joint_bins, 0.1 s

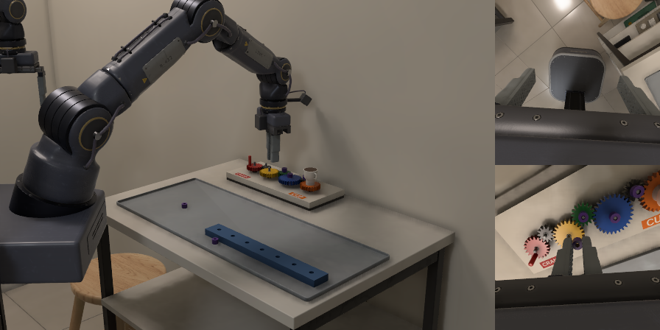R joints 42 44 -5 62 -12 61 29, 444 -606 87, 0 0 -100, -94 -35 0, 12. L joints -34 33 -6 91 -16 67 37, 445 27 242, 0 0 -100, 0 -100 0, 110. Torso joints 539. Base. Camera -1173 -499 615, 95 -2 -32, -3 -100 -1

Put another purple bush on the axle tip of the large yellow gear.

128 129 128 126 128 129 128 0 128 128 128 128 128 128 128 255 128 128 128 128
